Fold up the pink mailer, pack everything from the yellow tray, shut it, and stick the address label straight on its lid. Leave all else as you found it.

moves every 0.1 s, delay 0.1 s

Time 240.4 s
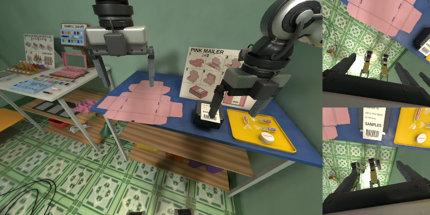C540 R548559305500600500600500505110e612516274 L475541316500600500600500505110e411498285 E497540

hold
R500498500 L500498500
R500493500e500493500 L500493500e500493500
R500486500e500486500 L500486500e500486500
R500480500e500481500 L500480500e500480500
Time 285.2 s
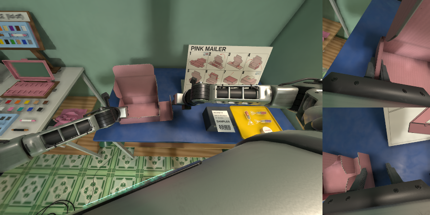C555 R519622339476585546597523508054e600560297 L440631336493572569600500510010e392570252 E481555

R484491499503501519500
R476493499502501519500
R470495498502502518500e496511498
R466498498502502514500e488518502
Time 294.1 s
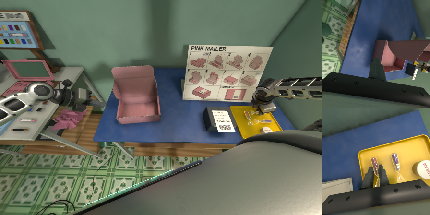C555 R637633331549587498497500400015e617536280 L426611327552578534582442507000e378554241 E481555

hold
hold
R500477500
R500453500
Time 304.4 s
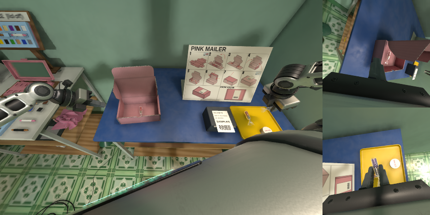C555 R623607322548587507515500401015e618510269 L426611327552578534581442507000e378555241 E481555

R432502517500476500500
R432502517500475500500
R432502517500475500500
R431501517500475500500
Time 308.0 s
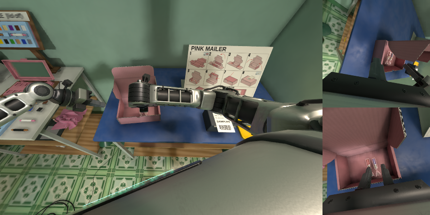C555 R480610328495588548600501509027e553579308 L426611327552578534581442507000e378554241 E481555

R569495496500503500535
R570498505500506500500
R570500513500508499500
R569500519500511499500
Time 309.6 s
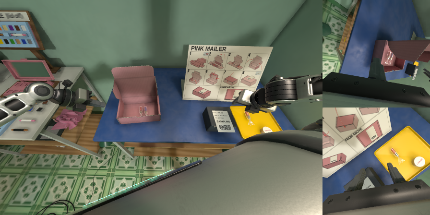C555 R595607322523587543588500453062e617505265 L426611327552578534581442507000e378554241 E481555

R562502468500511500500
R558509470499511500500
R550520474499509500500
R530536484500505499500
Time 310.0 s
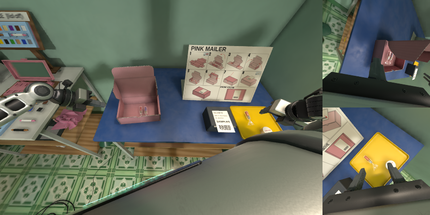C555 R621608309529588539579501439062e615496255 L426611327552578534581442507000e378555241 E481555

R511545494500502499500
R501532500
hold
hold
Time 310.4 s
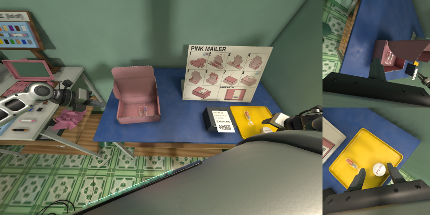C555 R629624304531587537576500435062e620510255 L426611327552578534582443507000e378554240 E481555

hold
R500508499
R500516498
R500521499
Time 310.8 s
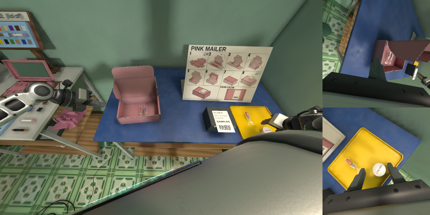C555 R629624304532587537576500435062e620510256 L426611327552578534581442507000e378554241 E481555

R500521500
R499515500
R500508500
hold
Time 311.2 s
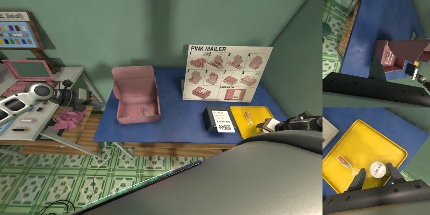C555 R629633304531587537576500435062e621517259 L426611327552578534582443507000e378554240 E481555

R500501500
hold
R500500500500500500460
R500500500500500500460
R500500500500500500460
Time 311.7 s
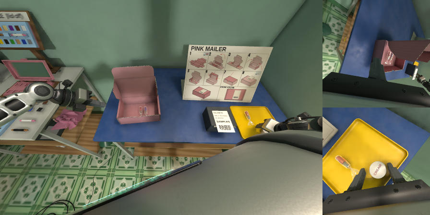C555 R629633304532587537576500435062e622518260 L426611327552578534581442507000e378554241 E481555

R500500500500500500490
R500500500500500500490
R500500500500500500490
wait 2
R500475499
R499450500
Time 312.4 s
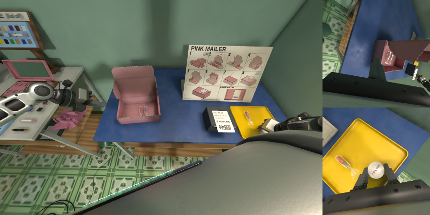C555 R629630304532587537576500435042e621515257 L426611327552578534582443507000e378554240 E481555

R494439503500499500500
R486445510500497500500
R468464522500493500500
R450484533500490500500e495493521
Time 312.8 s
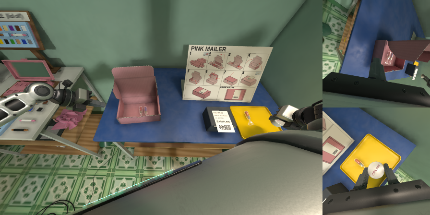C555 R622608308530587538579500439042e615496254 L426611327552578534581442507000e378554241 E481555

R441497538500488500500
R439501539500487501500
R439501539500487501500
R439502537500487500500
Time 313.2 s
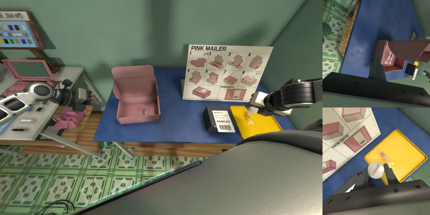C555 R600607322523588542588500452042e616501263 L426611327552578534582443507000e378554241 E481555

R436502532500487500500
R434501526501487500500
R431501515501487500500
R429501506500487500500
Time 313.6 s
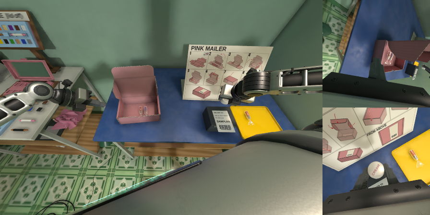C555 R572607335515587546595499470042e619521275 L426611327552578534582443507000e378554240 E481555

R429501496500488500500
R430501490500488500500e471566528
R430501487501488500500e461561529
R430502486500488501500e452556528
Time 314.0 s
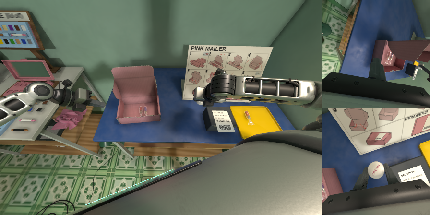C555 R542608333507587548599499487042e611551287 L426611327552578534582443507000e378555241 E481555

R429502486500489501500e445550527
R430501487500489500500e438542526
R429502490500491500500e433534523
R429503495500493500500e431525519
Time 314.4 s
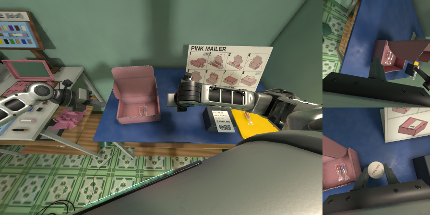C555 R512608327499587548600500504042e587573299 L426611327552578534582443507000e378554241 E481555

R430504500500496501500e431517514
R430505504500498501500e432510511
R430505507e432504507
R431506508e435498502
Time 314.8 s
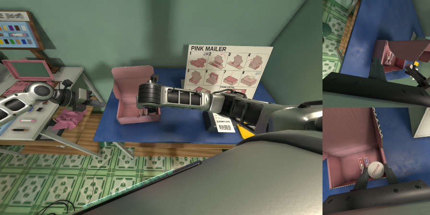C555 R482610327496588548600499508042e557581305 L426611327552578534582443507000e378554241 E481555

R435511508e440496497
R442519508e449496493
R463534507e471502490
R486546505e491508489
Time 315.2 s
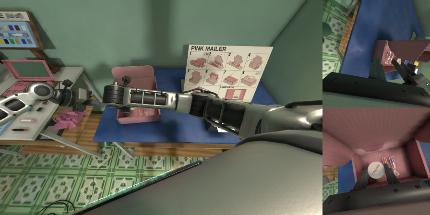C555 R456616330497588548600499508042e531579305 L426611327552578534582443507000e378554241 E481555

R499543503
R501530501
R501517500
R501509500500500500514
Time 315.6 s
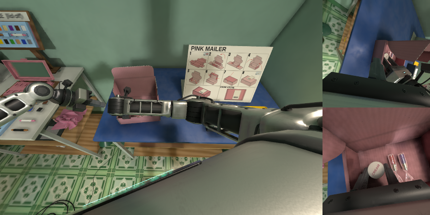C555 R454632331496588548600500509042e529583300 L426611327552578534582443507000e378554241 E481555

hold
hold
hold
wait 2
R500480499
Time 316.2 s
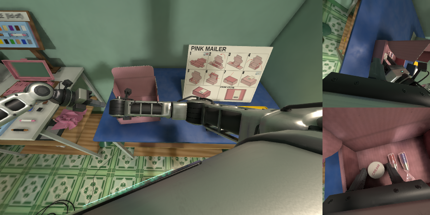C555 R455633332496587548600500509056e529583300 L426611327552578534581442507000e378554241 E481555

R500460497
R501450492
R506452488500500500496e501490511
R524462489e517494511
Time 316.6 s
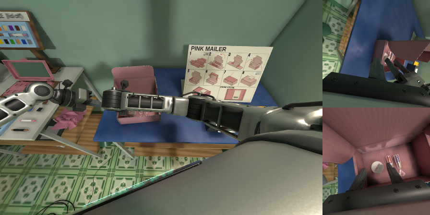C555 R455617329495587548600500509056e529581302 L426611327552578534581442507000e378554241 E481555

R545476492500500499496e537501509
R560488495e552505505
R566496496499501500496e561504501
R567499497
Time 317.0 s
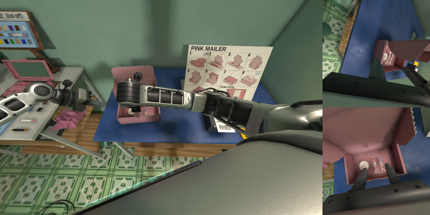C555 R475607326495587549600500509045e543580306 L426611327552578534581442507000e378554240 E481555

R567499498
R567499502
R567499507500501499500
R566500514e570470483
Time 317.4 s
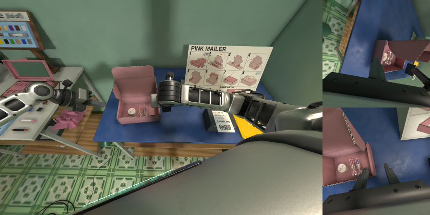C555 R503607326495587548600501508045e571579303 L426611327552578534581442507000e378554240 E481555

R564500520500502499497e566460481
R563500523
R563500523500502500500
R564500519500503500500
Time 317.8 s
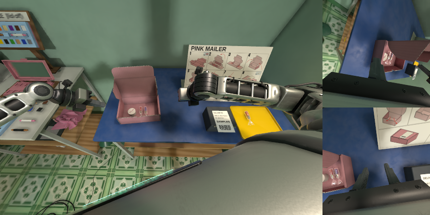C555 R530607335497587549600500506045e600563294 L426611327552578534581442507000e378554240 E481555

R566500513500503500500
R566500505500502500500
R566499499500502500500
R566499492500502500500
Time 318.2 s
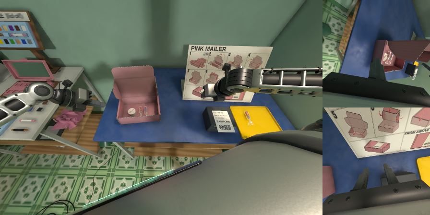C555 R562607339499587548600500503042e618528278 L426611327552578534581442507000e378554241 E481555

R566499486500503500500e500435471
R565499483
R564499483500502500500
R564500483500502500500
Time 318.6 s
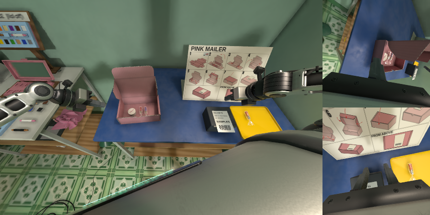C555 R590607332500588548600500499042e617504267 L426612327552578534581442507000e378555241 E481555

R563501483500502500500
R557510484500502500500
R548522487500502500500
R529537492
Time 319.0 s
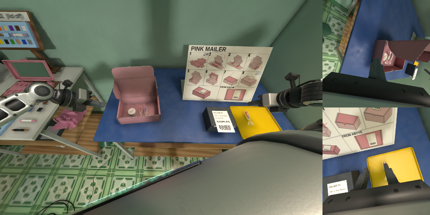C555 R612610326502587549600500497042e616500262 L426612327552578534581442507000e378555241 E481555

R511544497
R500531500
hold
hold
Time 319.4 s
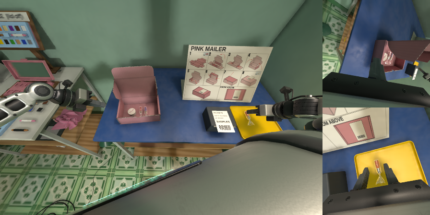C555 R617624325502587549600500496042e620514260 L426612327552578534582443507000e378555240 E481555

hold
R500508500
R500516499
R500521499
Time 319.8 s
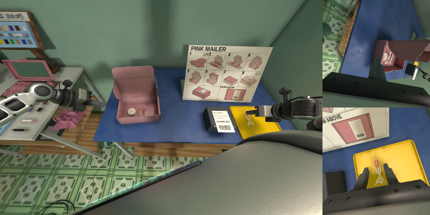C555 R617626325502587548600500496042e621515261 L426612327552578534581442507000e378555241 E481555

R500521499
R500515500
R500508500
hold
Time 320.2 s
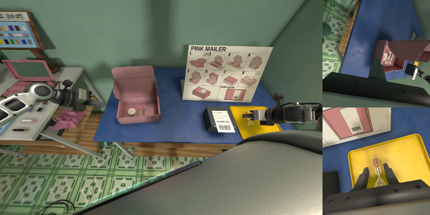C555 R617633325502587549600500496042e622523261 L426612327552578534581442507000e378555240 E481555

R500501500
hold
R500500500500500500460
R500500500500500500460
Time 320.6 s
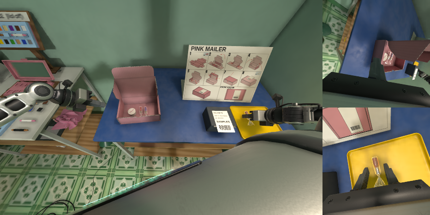C555 R617633325502587549600500496036e622523261 L426612327552578534581442507000e378555241 E481555

R500500500500500500479
hold
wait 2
R500479499
R500457499
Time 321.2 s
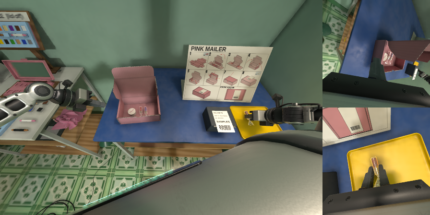C555 R617633325502587549600500496015e622523261 L426612327552578534582443507000e378554241 E481555

R498445500
R492445504
R473459509500499500500
R452478514500498500500
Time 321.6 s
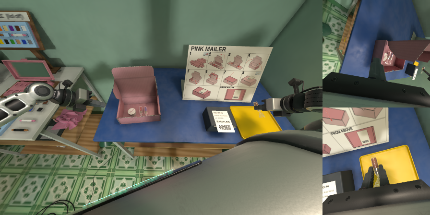C555 R615610325503587548600499496015e618504260 L426612327552578534582443507000e378555241 E481555

R441493516500498500500
R437499517500498501500
R436501517500498501500
R436502517500498500500
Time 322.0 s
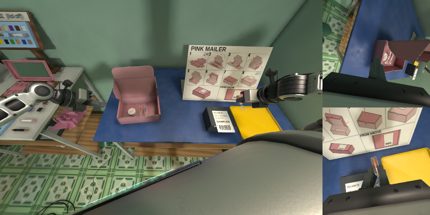C555 R586607333500588548600500499015e618508267 L426612327552578534582443507000e378555241 E481555

R436502516500497500500
R436501515
R436501510501498500500
R435502503501498500500
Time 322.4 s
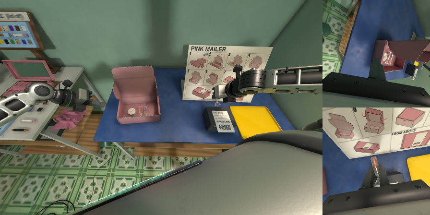C555 R562608338499588548600500502015e619525276 L426612327552578534582443507000e378554241 E481555

R435501496500498500500
R436501489500498500500e464561533
R437501483500498500500
R438502479500498500500e449548530
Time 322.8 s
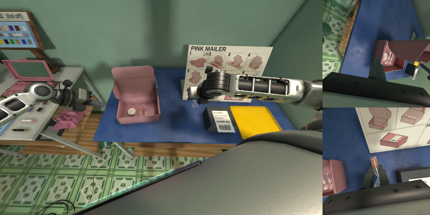C555 R534608336497587549600500505015e608554290 L426611327552578534582443507000e378554241 E481555

R438502478500498500500e443542528
R437503482500498500500e437536525
R436505491e434530520
R437508502500499500500e434521516
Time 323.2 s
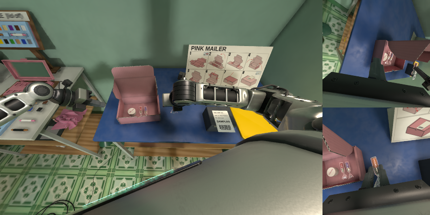C555 R507609327496588548600500507015e584572302 L426611327552578534582443507000e378554241 E481555

R442514511
R449522517
R467534514
R486545508
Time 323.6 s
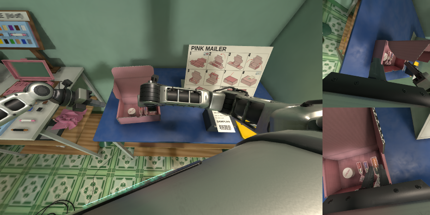C555 R484616332497588548600499507015e559579307 L426611327552578534582443507000e378554240 E481555

R498542504
R501531501
R502519500
R501510500500500500512
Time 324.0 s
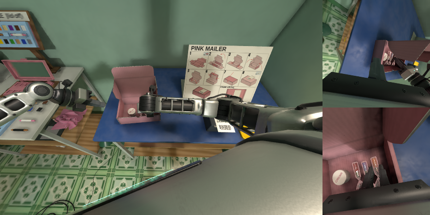C555 R482631334496587548600500508015e556584303 L426611327552578534582443507000e378554240 E481555

R501504501
hold
hold
hold
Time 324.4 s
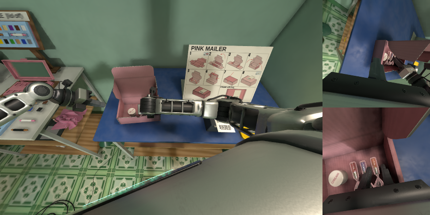C555 R482633334496587548600500508027e557584302 L426611327552578534582442507000e378554241 E481555

hold
R500479498
R500459496
R500449492
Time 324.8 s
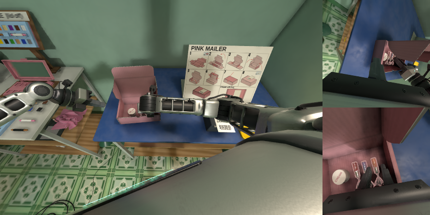C555 R482627333496587549600500508027e557584303 L426611327552578534581442507000e378554240 E481555

R498449486499500500514
R488448480496500499500
R478448476492498498523e462482516
R473449481491490495500e462465526
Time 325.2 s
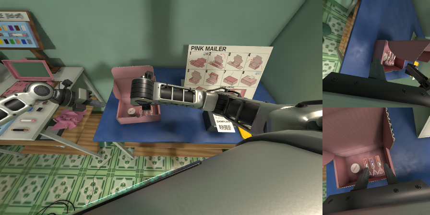C555 R478603325496590543600500509059e548578309 L426611327552578534581442507000e378554241 E481555

R475450490491481492513e470449532 L503502501
R483455500493475490500e483442531 L517507504499501497500
R490460507495472490512e494440526 L531513507498502494500
R493464510496471490500e500440520 L531517508499502494500
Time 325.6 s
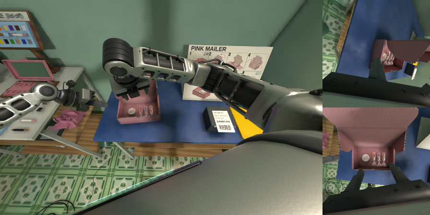C555 R471586324496594534592490537084e540561318 L431613328555577532580440507000e379555242 E481555

R494464511496470490512e501441514 L522517506500501495500
R494464512496470490500e502441509 L510517502
R494465515496471491508e500446504 L503515500e503507501
R494470526496475492500e497462500 L500509500e502501501
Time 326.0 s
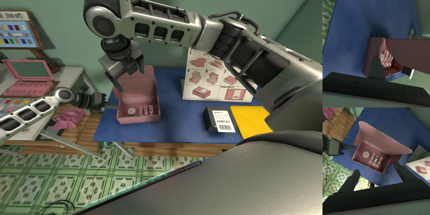C555 R468570329497596527565481574104e539535325 L439619331560573531576435506000e384561247 E481555

R493478538496479494500e494478498 L499508500499500501500
R494491548496488496500
R495500553496496498500
R495504554497499500500
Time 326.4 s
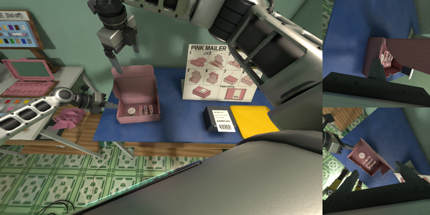C555 R465562348499598520543483589104e535524324 L439619331561573531575435506000e384561247 E481555

R496505551498500500500
R498503532499500500500
R499502512
hold
